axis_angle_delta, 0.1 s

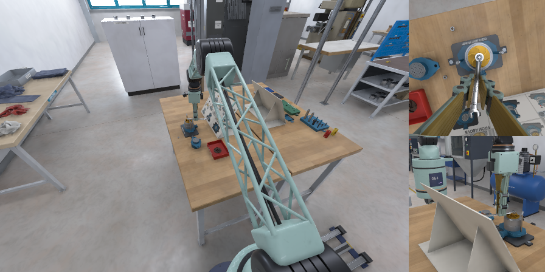R 1061 -103 135, 3 -1 -100, 94 -35 3, 13. Camera 60 181 858, 70 -25 -67, -34 -94 0

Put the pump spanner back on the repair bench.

position: -0.2 0.1 0.0; rotation: 0.20 0.56 0.80 2.5; gripper: 0.6
